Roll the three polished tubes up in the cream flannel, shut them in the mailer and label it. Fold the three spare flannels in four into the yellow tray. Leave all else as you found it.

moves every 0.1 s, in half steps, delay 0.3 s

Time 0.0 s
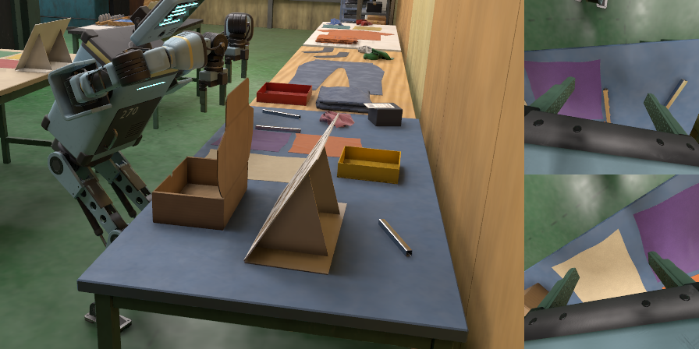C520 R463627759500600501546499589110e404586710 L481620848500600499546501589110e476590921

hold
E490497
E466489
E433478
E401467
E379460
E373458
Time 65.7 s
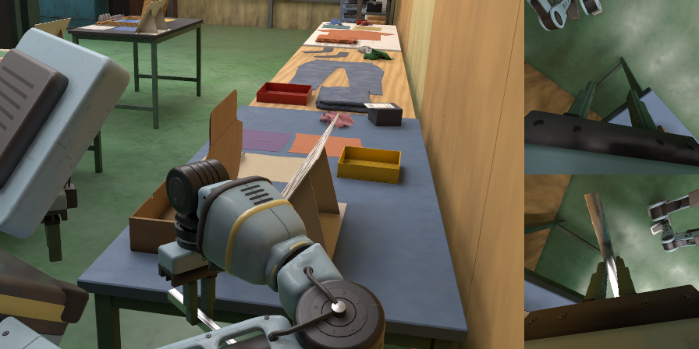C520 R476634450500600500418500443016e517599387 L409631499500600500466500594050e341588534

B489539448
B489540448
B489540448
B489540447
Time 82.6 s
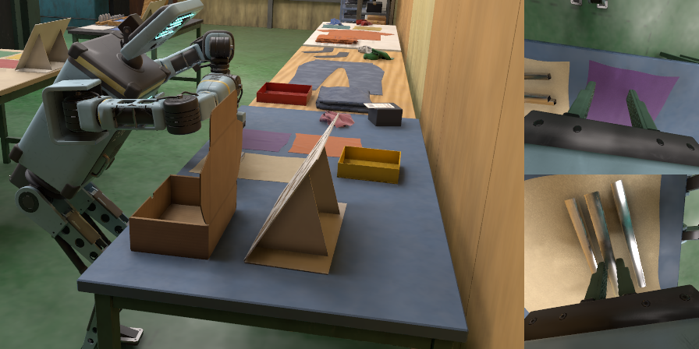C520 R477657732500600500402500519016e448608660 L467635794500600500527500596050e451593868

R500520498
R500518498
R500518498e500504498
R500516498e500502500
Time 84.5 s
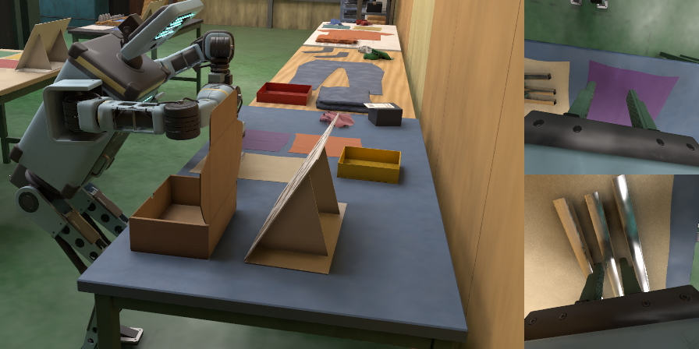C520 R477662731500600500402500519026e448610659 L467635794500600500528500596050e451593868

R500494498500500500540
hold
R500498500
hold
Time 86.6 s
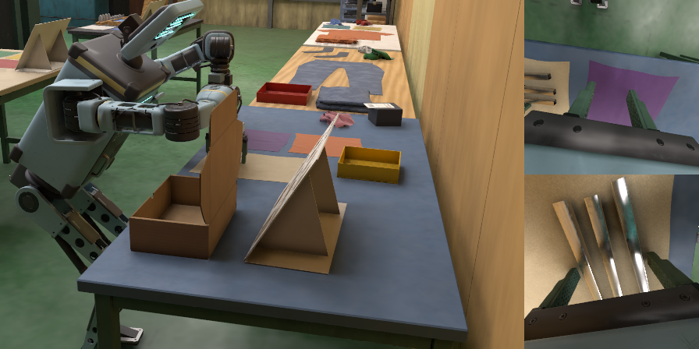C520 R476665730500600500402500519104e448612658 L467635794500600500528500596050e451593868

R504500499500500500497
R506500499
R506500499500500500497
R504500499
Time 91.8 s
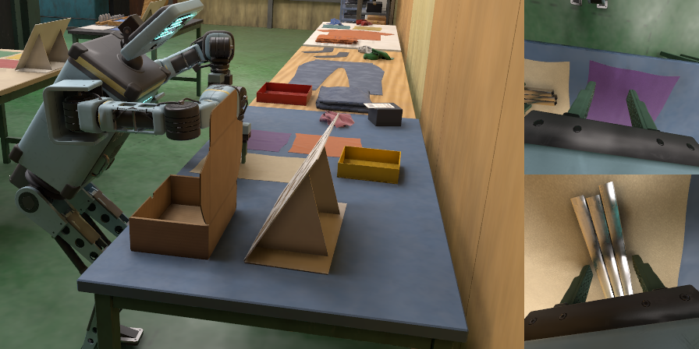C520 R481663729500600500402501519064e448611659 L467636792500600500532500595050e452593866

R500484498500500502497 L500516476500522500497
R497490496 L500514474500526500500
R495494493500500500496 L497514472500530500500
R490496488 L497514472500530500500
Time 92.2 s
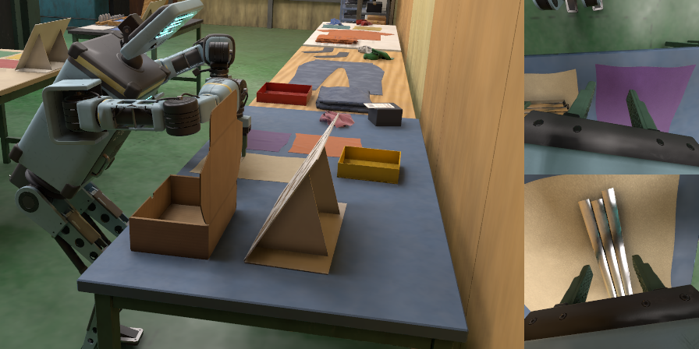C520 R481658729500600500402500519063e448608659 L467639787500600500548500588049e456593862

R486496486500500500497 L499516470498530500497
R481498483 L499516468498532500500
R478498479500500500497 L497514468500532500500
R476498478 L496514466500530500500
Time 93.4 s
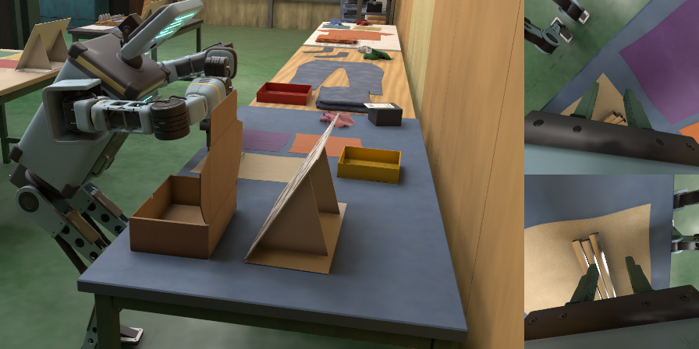C520 R469655718500600500402500519040e440608645 L465650766500600500593500536035e468598842

R478506491500500500495e489496486 L502518477498532500500
R479510493 L500520478500534500500
R477512494500500500497 L501522480500534500497e507506479
R477516496 L503522479500532500500
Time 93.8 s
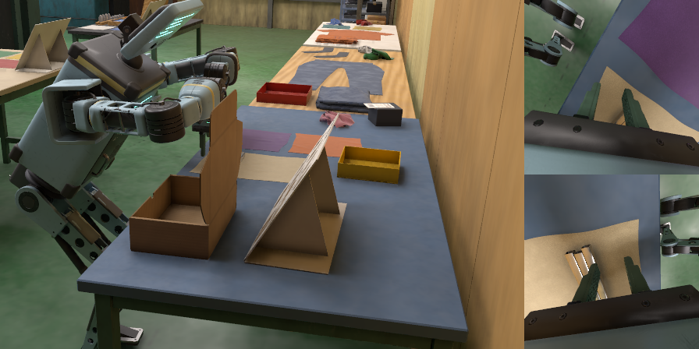C520 R463656715500600500402500519035e438608641 L466654761500600500599500512035e470601837

R479516497 L503518483500530500500
R488510498 L502512489500518500500
hold
R500502500
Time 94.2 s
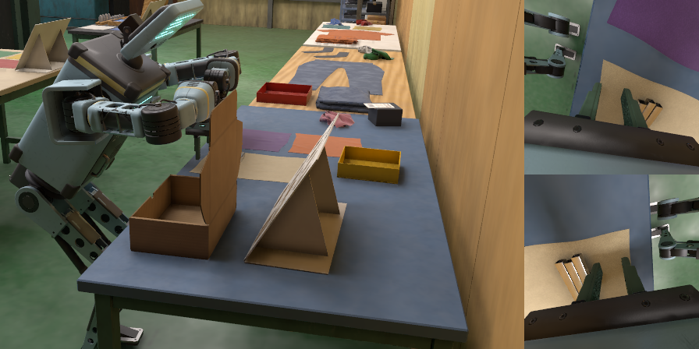C520 R458659714500600500402500519032e436610639 L466659756500600500599500487032e472603832

hold
hold
hold
R500512500 L500512500
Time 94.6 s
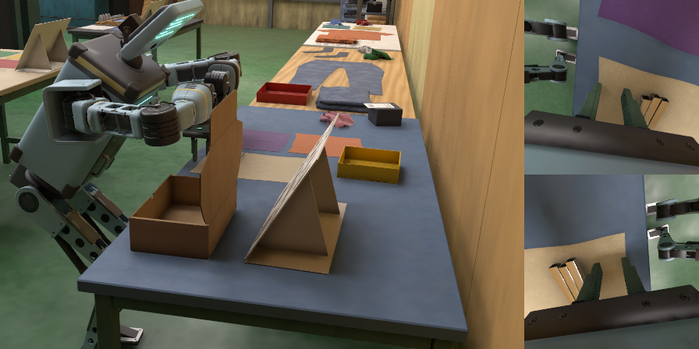C520 R457660713500600500402500519032e436610639 L466660755500600500598500481032e472603832

R498524500 L502524500
R498524500 L502524500
R500518500 L502518500
R500514500 L500514500
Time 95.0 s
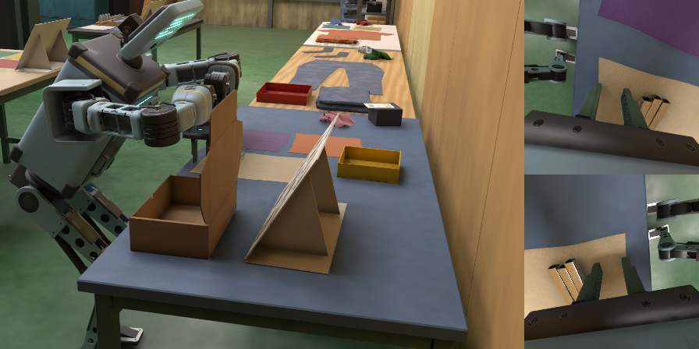C520 R457662713500600500402500519032e436612639 L466662755500600500598500482032e472605831

R500512500 L500512500
R500508500 L500508500
R500508500 L500506500
L500506500
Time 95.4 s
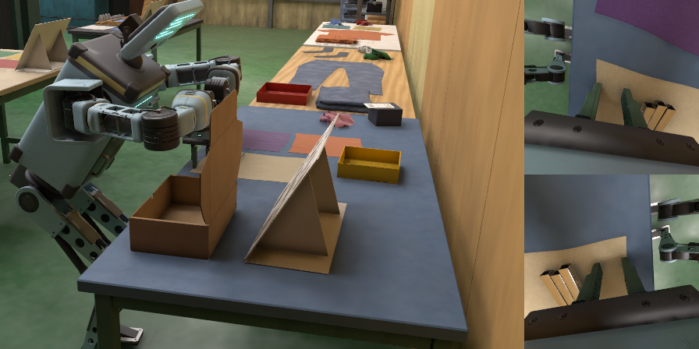C520 R457666713500600500402500519032e436613639 L467666755500600500598500482032e473607831

R500510500
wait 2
R500508500
R500504500500500500495 L500504500500500500496
R502504500 L502504500
R504504499500500500495 L504504499
R506504499 L506504499
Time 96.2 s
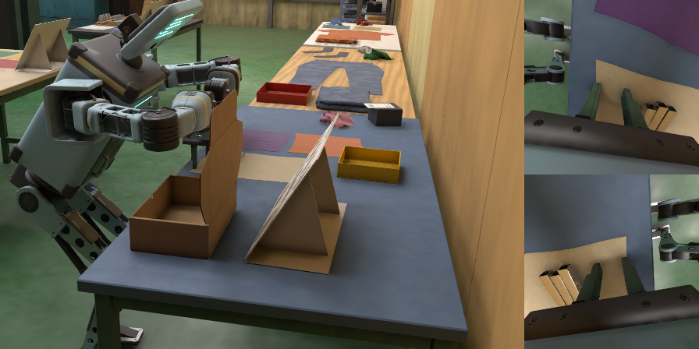C520 R457666713500600500402500519032e436614639 L467666755500600500598500482032e473607831

R506504499500500500496 L506504499
R506504499 L506504499500500500496
R506504499500500498496 L506504499
R506504499 L506504499500500500496
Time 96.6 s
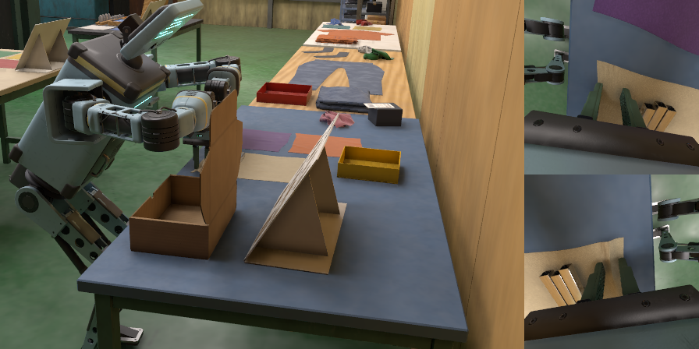C520 R458666713500600501402500519019e436614639 L467666755500600500598500482028e473607831

R506504499500500500496 L506504499
R508504499 L506504499500500500496
R506504499498500500497 L506504499
R506504497 L506504499500500500496
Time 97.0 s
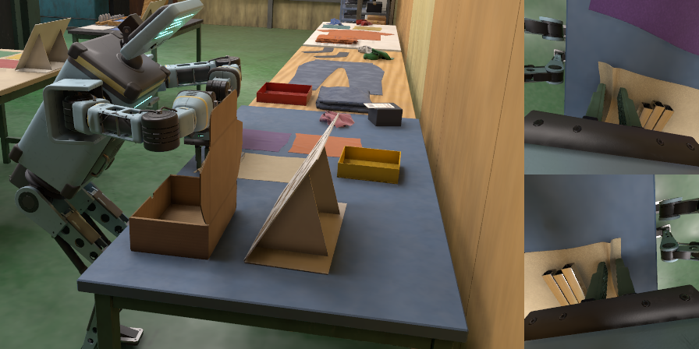C520 R459666713500600501402500519011e436614639 L468666755500600500598500482021e473608831

R506504497500500500497 L506504499
R506504499 L506504499500500500497
R506504499500500500505
L504504501500500500497
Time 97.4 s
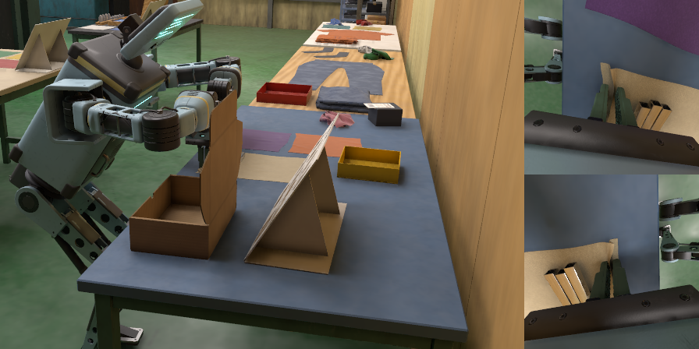C520 R460666713500600500402500519002e436614639 L469666755500600500598500482013e473608831

hold
R502504500500500500497
L500504500500500500497
hold
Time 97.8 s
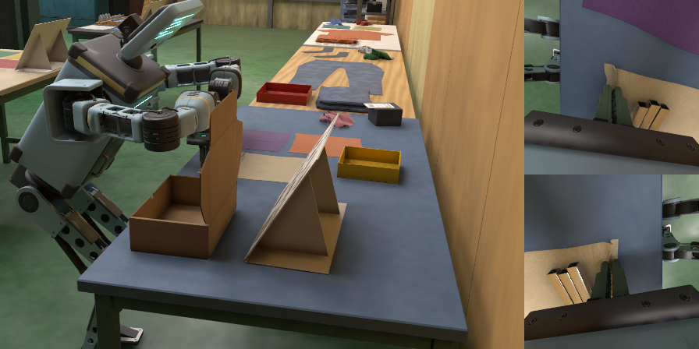C520 R460666713500600500402500519005e437614639 L470666754500600500598500482003e473608831

hold
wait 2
L500504500500500500505
hold
hold
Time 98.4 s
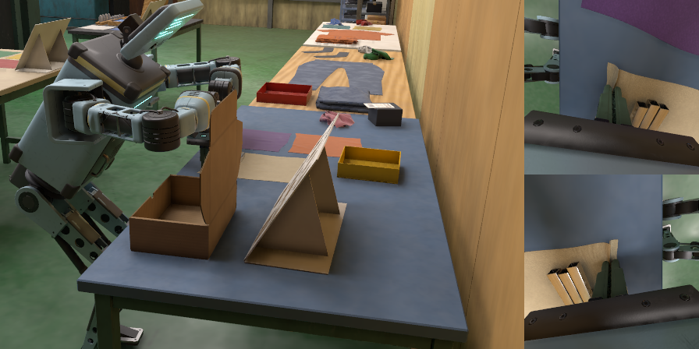C520 R461666713500600500402500519002e437614639 L470666754500600500598500482002e473608831

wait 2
R504492499501500506500 L504492499501500508500
R508480499502500510500e503486506 L506480499504500511500
R512474498502500512500 L510474498504500513500
R510476496502500514500 L510474498502500514500
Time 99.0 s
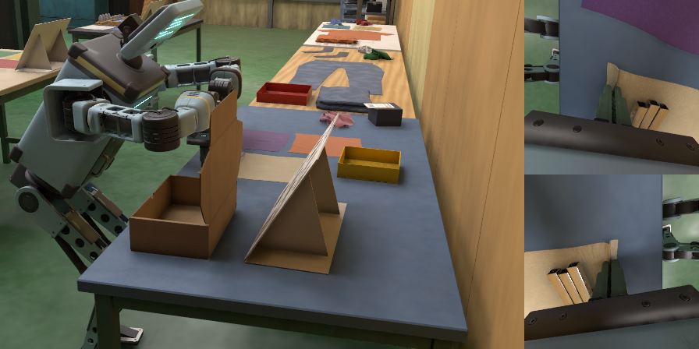C520 R460665713499600500402499519002e437614639 L470666754500600500598500482002e473608831

R512478498503500518500 L512478498503500516500
R514480498503500520500 L513480496503500520500
R514482498503500520500 L513484496504500522500
R516484497503500520500 L516486497505500519500
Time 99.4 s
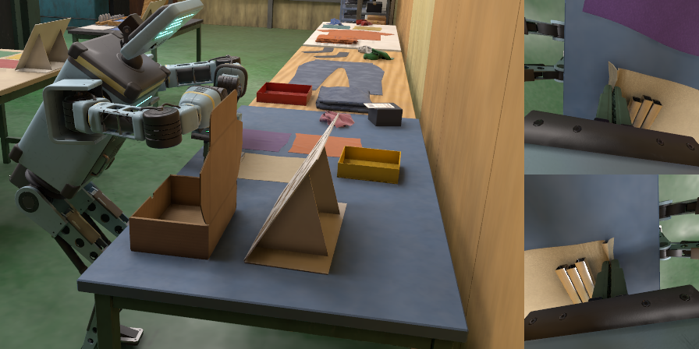C520 R463660712489599502402489519002e438611641 L472661754489599502598511482002e473607829

R518488497504500522500 L516488497505500519500e503498479
R517492495504500522500 L517490495504500522500
R517496495504500522500 L517494495504500522500
R518500497504500524500e512496520 L518498497504500524500
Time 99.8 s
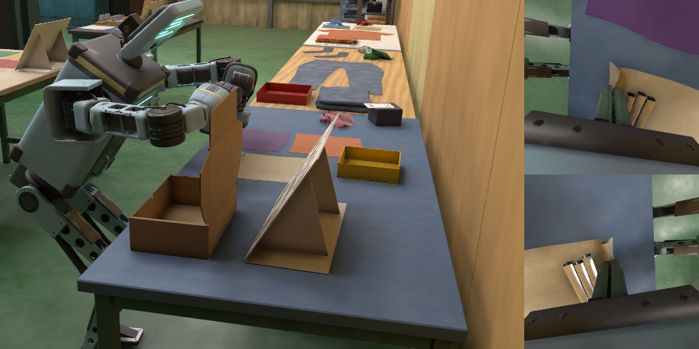C520 R466657712476597505405475518002e439612643 L475657754475597505595525482002e474608826

R518502497504500526500e515486526 L520500497504500526500
R520500497504500526500e515486528 L520500497506500525500e502504461
R520500497504500526500e516490532 L517502495506500523500e503496455
R517500495504500524500e516490532 L517500495504500524500e501500455
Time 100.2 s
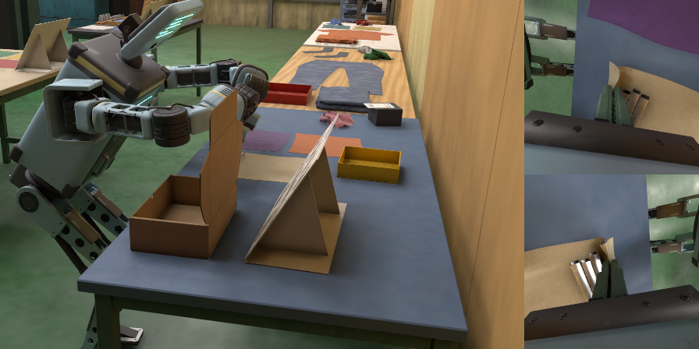C520 R470655711457590508412456517002e443611649 L479656753456590508588544483002e474610819

R516504497504500522500e514494532 L516502497504500522500e501508457
R516504497503502520500e514506532 L516504497505500519500e497504460
R514506498503500520500e513516530 L514510498505500519500e495506456
R511510496503500518500e514520532 L513512496505500519500e494498450
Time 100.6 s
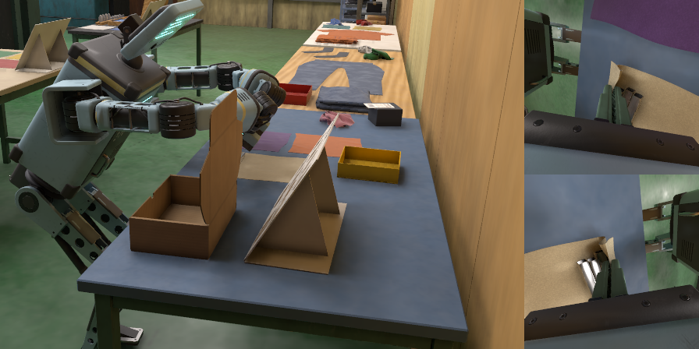C520 R474656710440580511422439515002e447609657 L483656752440579511578561485002e474610809

R510512498503500516500e511508529 L510512498503500516500e492486451
R506510499502500512500e509492529 L506508499502500512500e493478457
R504506499502500510500e506484525 L504508499502500510500e488478455
R504506499501500508500e506486525 L506506499501500508500e486480456
